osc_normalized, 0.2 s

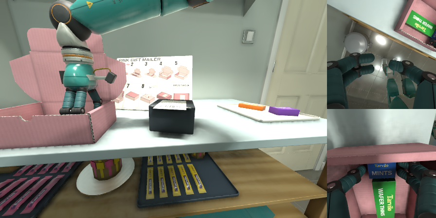R 520 1 828, 0 -1 -100, -93 38 0, 62, tips 0 -40 145, 12 39 146, -12 38 146. L 454 277 989, 14 -10 -98, 0 -99 10, 24, tips 0 21 130, 12 -20 131, -12 -20 131. Base. Head -28 14. Camera 175 -44 935, 86 -46 -24, -47 -88 0

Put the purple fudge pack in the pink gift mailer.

[-0.016, 0.000, 0.201, 0.000, 0.000, 0.000, 0.00, 0.000, 0.000, 0.000, 0.000, 0.000, 0.000, 0.000, 0.000, 0.000, 0.000, 0.000, 0.000, 0.000, 0.000, 0.000, 0.62, 0.000, 0.000, 0.000, 0.000, 0.000, 0.000, 0.000, 0.000, 0.000, 0.000, 0.000, 0.000, 0.000, 0.000]
